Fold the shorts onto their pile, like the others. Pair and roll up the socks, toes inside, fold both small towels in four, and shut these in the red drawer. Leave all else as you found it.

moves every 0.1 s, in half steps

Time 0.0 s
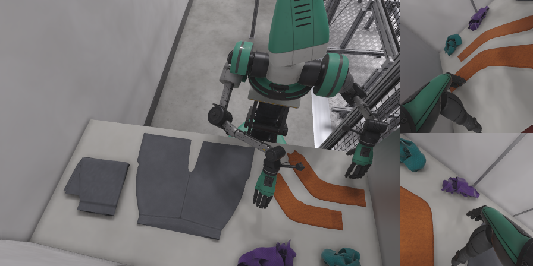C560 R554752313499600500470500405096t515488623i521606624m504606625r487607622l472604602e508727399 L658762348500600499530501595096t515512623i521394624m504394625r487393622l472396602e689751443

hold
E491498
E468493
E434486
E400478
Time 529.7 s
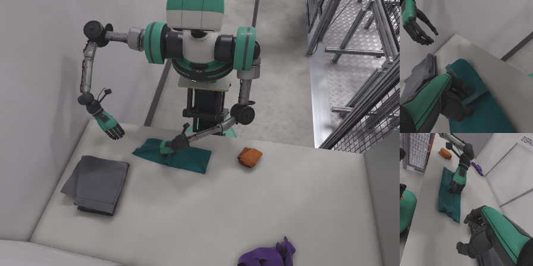C560 R375742396500600499573500432048t515516624i521578625m504578625r488579622l473581609e363667488 L440772378499600500595501470022t514475625i521438626m504438625r488440622l472437610e536731406

Lt501493500i500505500m500505500r500505500l500506500
Lt501493499i500506499m500505500r500505500l500506500
Lt500492499i500506499m500505500r500505500l500506500
Lt500492499i500506500m500505500r500505500l500506500
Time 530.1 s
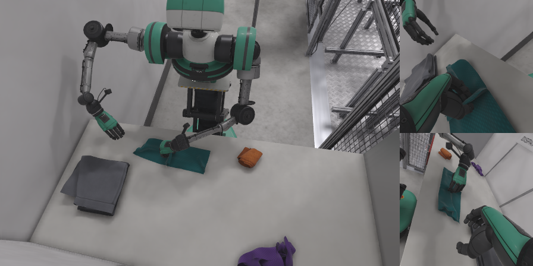C560 R375742396500600499573500432048t515516624i521578625m504578625r488579622l473581609e363667488 L440772378499600500595501470011t515470625i521443625m504443625r488446622l472444610e536731406

Lt500498499m500505500r500506500l500506500
Li499505500m500505500r500505500l501505500
Li499507499m500505500
Lm500505500
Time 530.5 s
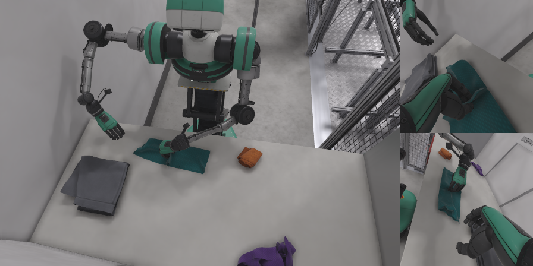C560 R375742396500600499573500432048t515516624i521578625m504578625r488579622l473581609e363667488 L439772378499600500595501470006t515470624i521448626m504449626r488452622l472451610e536731406

Lt501497500i500502499m500501500
Lt502482495i499509497m500503498
Lt504468488i499515493m500506496
Lt505460480i498521489m501510494
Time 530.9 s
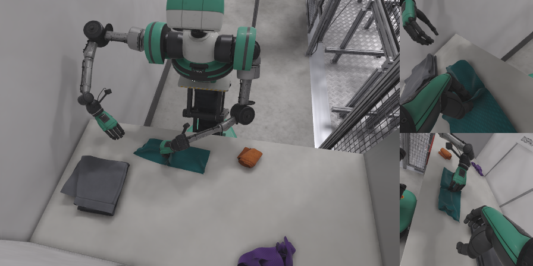C560 R375742396500600499573500432048t515516624i521578625m504578625r488579622l473581609e363667488 L439772378499600500595501470001t515467624i520452625m504450625r488453622l473451610e536731406

Li499520490
Lm501511495
L502508500i498521489
Lt505462481
Li497522489
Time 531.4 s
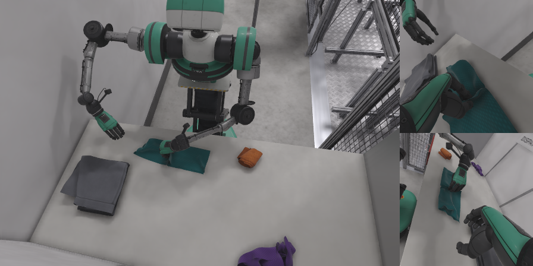C560 R375742396500600499573500432048t515516624i521578625m504578625r488579622l473581609e363667488 L439772378499600500595501470000t516465624i521451625m507450625r488453622l473451610e536731406

Lm499512494
hold
Lt505461480i497522488
Lt505460480m503512494
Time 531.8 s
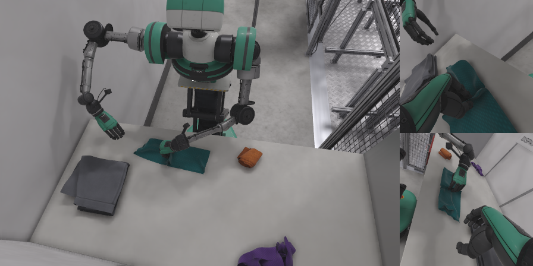C560 R375742396500600499573500432048t515516624i521578625m504578625r488579622l473581609e363667488 L439772378499600500595501470000t515465624i521451625m502451625r488453622l473451610e536731406

hold
hold
Li497524488
hold
